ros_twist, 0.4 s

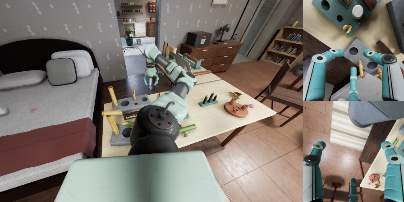R 384 11 451, 0 0 -100, 0 100 0, 142, tips 0 -82 147, 71 41 147, -71 41 147. L 69 740 211, -2 1 -100, -10 -99 -1, 56, tips 0 36 147, 31 -18 146, -31 -18 147. Base. Head 86 42. Camera 31 87 641, 5 74 -67, 100 -7 0

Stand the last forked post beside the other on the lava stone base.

right_twist: {linear: {x: 0.000, y: 0.000, z: 0.000}, angular: {x: 0.00, y: 0.00, z: 0.00}}
right_gripper: {position: 0.142}
right_thumb: {thumb_x: 0.000, thumb_y: 0.000, thumb_z: 0.000}
right_index: {index_x: 0.000, index_y: 0.000, index_z: 0.000}
right_middle: {middle_x: 0.000, middle_y: 0.000, middle_z: 0.000}
left_twist: {linear: {x: 0.102, y: -0.035, z: -0.069}, angular: {x: -0.02, y: 0.00, z: 0.00}}
left_gripper: {position: 0.056}
left_thumb: {thumb_x: 0.000, thumb_y: 0.000, thumb_z: 0.000}
left_index: {index_x: 0.000, index_y: 0.000, index_z: 0.000}
left_middle: {middle_x: 0.000, middle_y: 0.000, middle_z: 0.000}
cmd_vel: {linear: {x: 0.000, y: 0.000}, angular: {z: 0.000}}
head: {pan: 0.00, tilt: 0.00}
